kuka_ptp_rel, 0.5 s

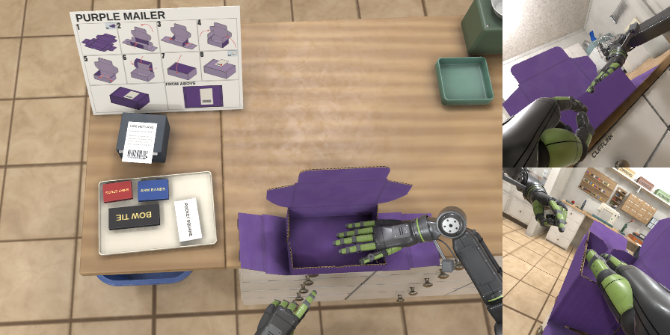R joints 35 27 -33 87 95 -78 -55, 446 -60 907, -14 39 -91, 8 92 38, 30, tips 56 104 75, 27 144 97, 4 154 102, -17 142 101, -40 121 88. L joints -34 49 -12 135 36 -4 -5, 323 137 911, 53 -44 -72, -56 46 -69, 0, tips 33 -78 95, 28 -110 121, 5 -40 64, -10 -37 59, -22 -38 55. Torso joints 453. Base. Camera 157 265 2286, 37 -3 -93, -7 -100 0

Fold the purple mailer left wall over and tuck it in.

R: GRIP(29.5)
R: SET_thumb({thumb_x -2.8, thumb_y 1.2, thumb_z -0.5})
R: SET_little({little_x -0.4, little_y 0.6, little_z -1.2})
L: PTP_REL {A1 -24.36, A2 25.68, A3 19.99, A4 -12.76, A5 4.73, A6 29.97, A7 12.77}
